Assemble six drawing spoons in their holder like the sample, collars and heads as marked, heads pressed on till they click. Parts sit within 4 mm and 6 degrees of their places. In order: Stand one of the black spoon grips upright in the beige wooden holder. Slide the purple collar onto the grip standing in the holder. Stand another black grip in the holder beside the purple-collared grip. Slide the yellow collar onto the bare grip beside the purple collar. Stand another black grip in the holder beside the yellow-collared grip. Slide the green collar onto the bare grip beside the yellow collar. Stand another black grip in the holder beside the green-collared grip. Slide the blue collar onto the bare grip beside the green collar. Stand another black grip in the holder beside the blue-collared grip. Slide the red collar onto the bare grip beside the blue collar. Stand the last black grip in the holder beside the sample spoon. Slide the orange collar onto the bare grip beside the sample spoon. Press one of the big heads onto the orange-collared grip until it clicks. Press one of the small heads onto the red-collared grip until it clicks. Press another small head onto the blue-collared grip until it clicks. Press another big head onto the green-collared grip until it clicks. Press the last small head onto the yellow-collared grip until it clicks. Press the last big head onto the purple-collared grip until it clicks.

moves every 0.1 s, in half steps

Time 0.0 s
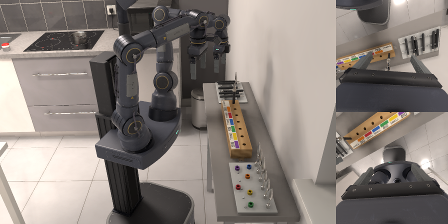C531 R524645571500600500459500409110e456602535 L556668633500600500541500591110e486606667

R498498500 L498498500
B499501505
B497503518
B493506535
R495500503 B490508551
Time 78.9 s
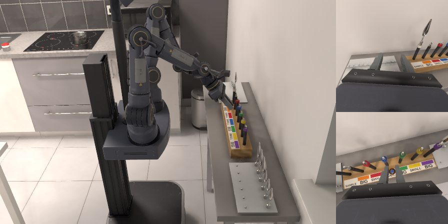C531 R563692573561579487480500402018e463602572 L559692659593521471471500404050e474610693

R526470613502484500500
R531472608500486500500
R541476608500486500500
R542484596502486500500
R535496570502488500500
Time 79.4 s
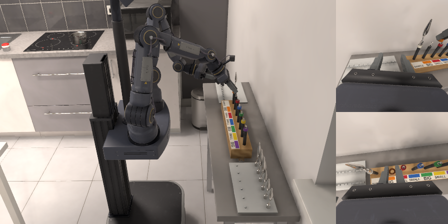C531 R573686604561579496494500400018e469605582 L560692659593521472471500404050e475610693

R522504541 L498498498
R511506516500496498500
hold
hold
hold
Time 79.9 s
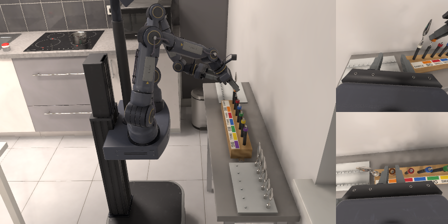C531 R575687608562579498496500400018e473607584 L560692659593521472471500404050e475610693

hold
hold
R497498495 L499498496
R497498493
L497498495
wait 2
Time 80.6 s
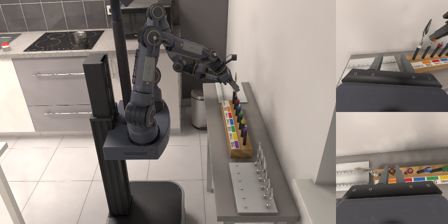C531 R575687607562579498496500400018e473607584 L560692658593521472471500404050e475610693

R498506500
R498514500
R498522498
R498524498
R498524498
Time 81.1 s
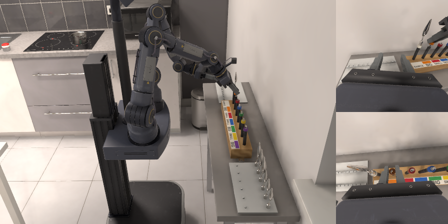C531 R576692607562579498496500400018e474608586 L560692658593521472471500404050e475610693

R498520498500500502513
R498512498
hold
hold
hold
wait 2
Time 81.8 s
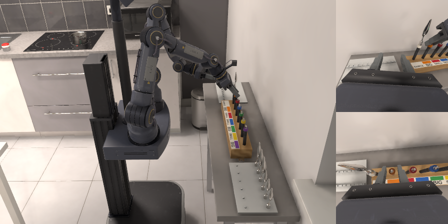C531 R576694607561579497496500400031e475609587 L560692658593521472471500404050e475610693

R488486500
R478474496
R469470473
R466478446
R462490417
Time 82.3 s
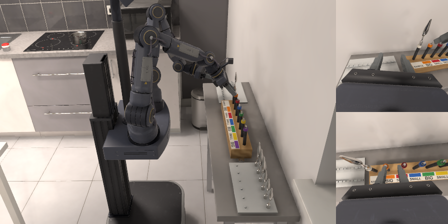C531 R570689602561579498496500400031e469605581 L560692658593521471471500404050e475610693

R461500398500500500491
R461506388
R464510387
R464514387500502500500
R468516385
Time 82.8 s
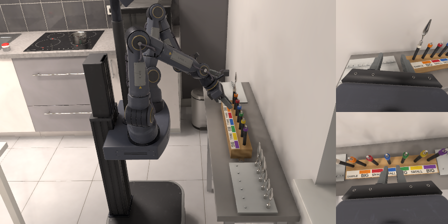C531 R560692571561579498496500400022e462601561 L560692658593521471471500404050e475610693

R474518385498508498500
R481520384498514498500
R487524385499518496500
R495530383499520496500
R509536387499518496500
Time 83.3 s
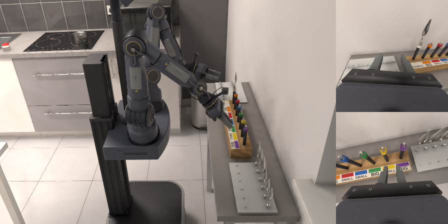C531 R557697544563577491485500401022e461601550 L559692658593521471471500404050e475610693

R520538392498518498500
R530540400498518498500
R534542413498516498500
R543546419499516496500
R555552421499516496500
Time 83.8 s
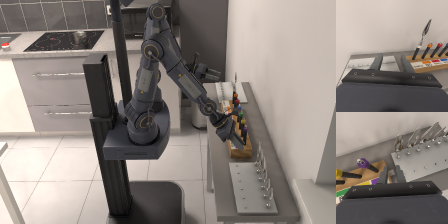C531 R568710517563575479469500405022e480605546 L560692658593521472471500404050e475610693

R553550437498516498500
R541538457500512498500
R525520478
hold
hold
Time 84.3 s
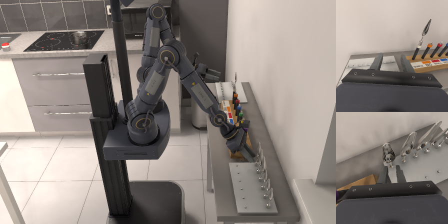C531 R575717509562575475463500407022e495611545 L560692658593521472471500404050e475610693

R498498502
hold
hold
R500500502
hold
hold
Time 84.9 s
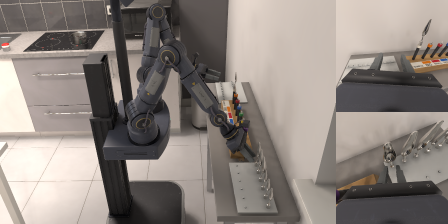C531 R576717510562575475463500407022e496612545 L560692658593521472471500404050e475610693

hold
R507508497498502500500
R515518495
R519522496
R516520493
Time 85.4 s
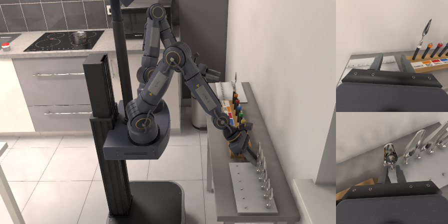C531 R578720509562574474462499408022e501614547 L560692658593522472471500404050e475610693

R511516494
R509512496
R505506497
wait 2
R498498500500500500478
hold
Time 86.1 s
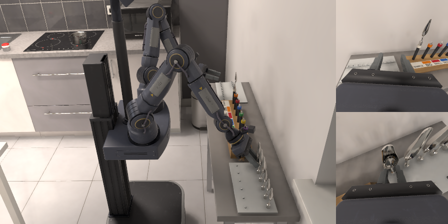C531 R581723508562574474462500408022e504616546 L560692658593521472471500404050e475610693

hold
hold
hold
hold
hold
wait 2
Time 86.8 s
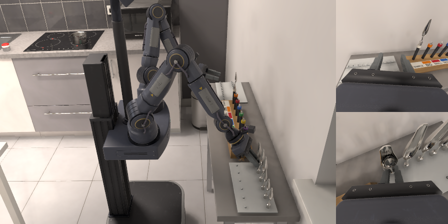C531 R581723508562574474462500408013e504616546 L560692658593521472471500404050e475610693

R498480502
R495460503
R480444510
R461440521
R444434536
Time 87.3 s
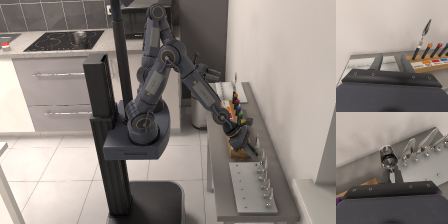C531 R577713510562574474462500408013e494610546 L560692658593521472471500404050e475610693

R434434544
R431440549
R439450549
R446456546
R447456550
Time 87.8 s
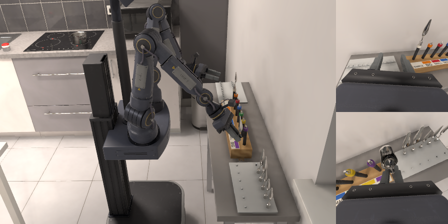C531 R563700521562574475462500407013e470602555 L560692658593521472471500404050e475610693

R450458553e417490528
R451458561e416496534
R448454573e409502547
R449452590e405510556
R459456600e418516555
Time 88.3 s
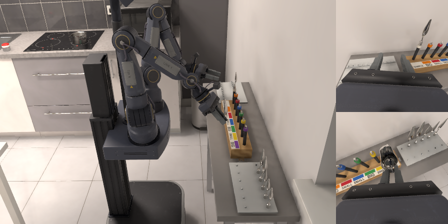C531 R548688540562575475462500407013e447601566 L560692658593521472471500404050e475610693

R472462609e436518554
R488470610e463516554
R503478615e487514556
R520486614e510514559
R537492611e530514563
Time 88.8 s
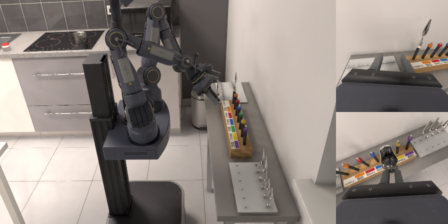C531 R546681569561574474462499408013e439606581 L559692658593521472471500404050e475610693

R550500606e550510553
R561504602e569504541
R570508596e577508542
R574510586e577520552
R581516582e579532561
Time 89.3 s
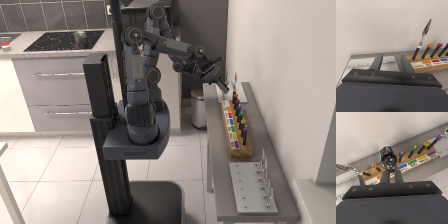C531 R562682595561575474461499408013e455609595 L560692658593521472471500404050e475610693

R574518568e573534554
R558520548e558528538
R534518525
R514510509
hold
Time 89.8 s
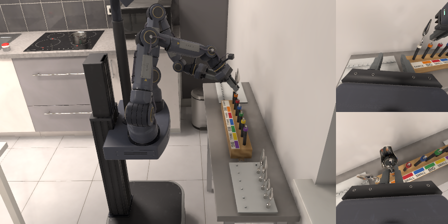C531 R575687607561575474462499408013e468616604 L560692658593521472471500404050e475610693

hold
hold
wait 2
R499498496
R497496493
hold
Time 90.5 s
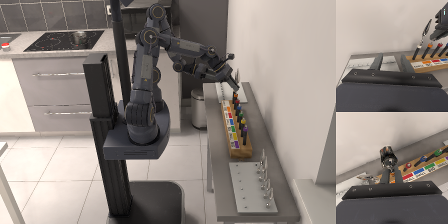C531 R575687606561575474462499408013e468615603 L560692658593521472471500404050e475610693

R498498498
hold
hold
R496504497
R496512497
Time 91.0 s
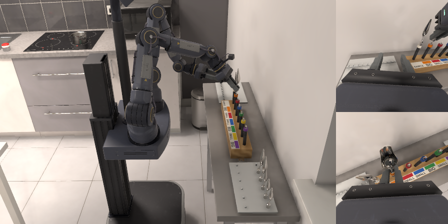C531 R575687606561575474462499408013e468615603 L560692658593521472471500404050e475610693

R498518498
R498518498502500502500
R497520495
R497522495503500505500
R497520495
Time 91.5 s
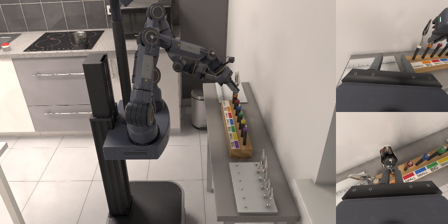C531 R575690606561575475462500407013e469616604 L559692658593521471471500404050e475610693

hold
hold
hold
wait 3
R493506496498500498500
R490500498497500493500
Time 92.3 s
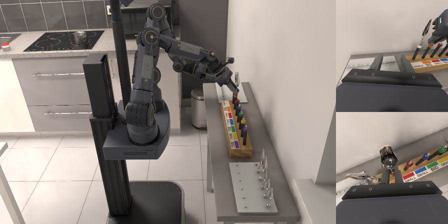C531 R575691606562574475462500407013e469616604 L560692658593521472471500404050e475610693

R494498499
R503498496500502502513
R503498496501500504500
hold
R496498497500500500500
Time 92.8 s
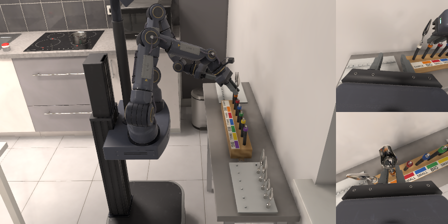C531 R575691606561575475462500407025e469616605 L560692658593521471471500404050e475610693

hold
hold
hold
R498498498
hold
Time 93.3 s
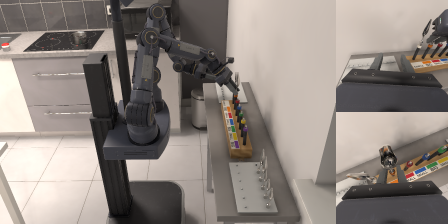C531 R575691606561575475462500408026e469617605 L560692658593521472471500404050e475610693

hold
hold
hold
hold
hold
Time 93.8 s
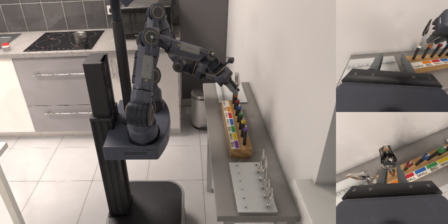C531 R575691606561575475462500408026e469617605 L560692658593521472471500404050e475610693

hold
Re512488480
R496500497e522480462
Re526478452
Re527482457
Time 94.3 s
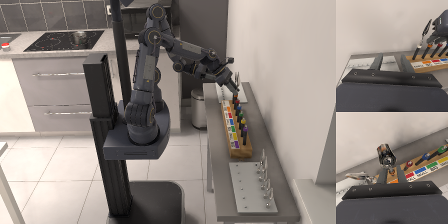C531 R575691606561575474462500408026e472613599 L560692658593521472471500404050e475610693

R498498500e530482455
R498498500e530484455
R491488502e513488466
R479478504e492488478
R458474498
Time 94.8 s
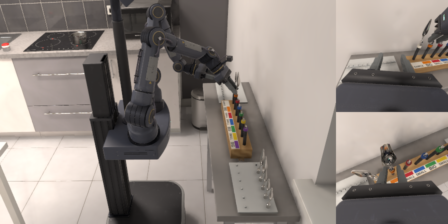C531 R572688607561575475462500407026e476609589 L560692658593521471471500404050e475610693

R440480482
R424488460500502500500
R411494443500504498500
R410500429498504498500
R412504421498504498500e443480417
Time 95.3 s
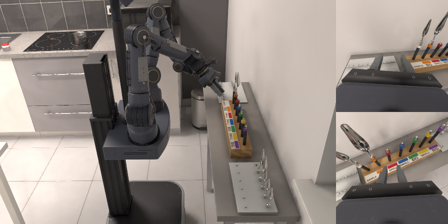C531 R552687595562574473460500408026e461603577 L559692658593521471471500404050e475610693

R417506414498504498500e454484407
R423508407498504498500e460490396
R434508403496504497500e470498388
R439510398496506497500
R452512396498506498500
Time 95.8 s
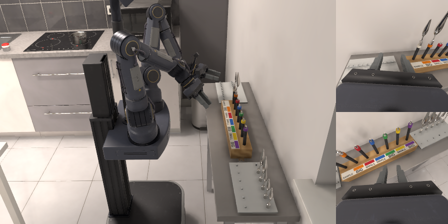C531 R534689570563572470458500409026e451601548 L559692658593521471471500404050e475610693

R460514394498506498500
R471516390e536572311
R480516386496506497500e522596321
R493514382497506495500e489606351
R503516386497506495500e462604384
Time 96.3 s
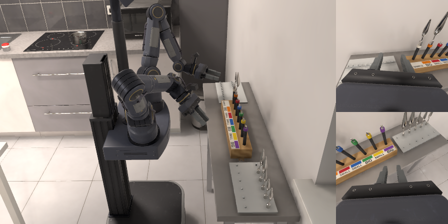C531 R530694542564570468455500411026e457622501 L560692658593522471471500404050e475610693

R513520384e444594415
R523522386496506497500e441580441
R535522389496506497500e449562461
R544524393497506495500e464548474
R552526396497506495500e484538480
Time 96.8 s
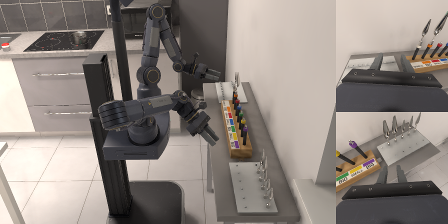C531 R539700514564568464451500413026e444642486 L559692658593521472471500404050e475610693

R556528403e502534480
R562528406496504497500e518536479
R567530410496506497500e531538476
R570530414496506497500
R576532417496506497500
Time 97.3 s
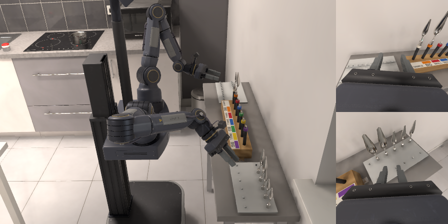C531 R556709492564566461448500414026e450652480 L560692658593522472471500404050e475610693

R579534422
R580536426498504498500
R565530442498502498500
R545524458
R524512474
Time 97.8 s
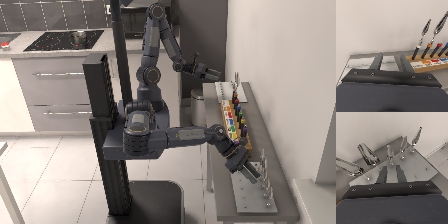C531 R573718478564565460447500415026e462663476 L560692658593522472471500404050e475610693

hold
hold
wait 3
R500496502
hold
hold
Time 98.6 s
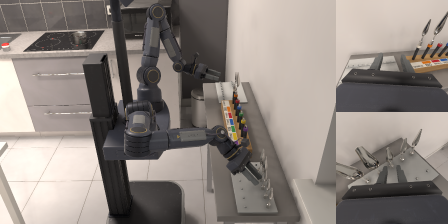C531 R574718477565565459447500415026e463664476 L560692658593521472471500404050e475610693

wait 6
R497500504
hold
hold
hold
R509508498
R517518495
